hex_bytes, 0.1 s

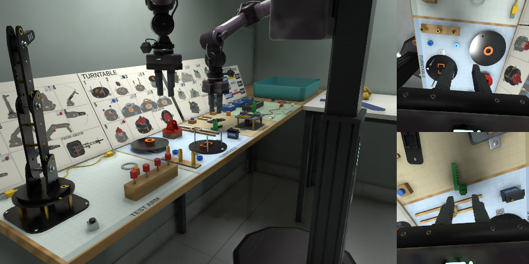R 68 296 1242, 1 100 1, 68 0 -73, 32. L -109 173 980, 1 100 0, -83 1 55, 34. Base. Camera 387, 0 30 95, 100 1 0

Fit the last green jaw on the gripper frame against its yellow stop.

8007FE8197FA7F380EB58800800800800800800B0F800800800
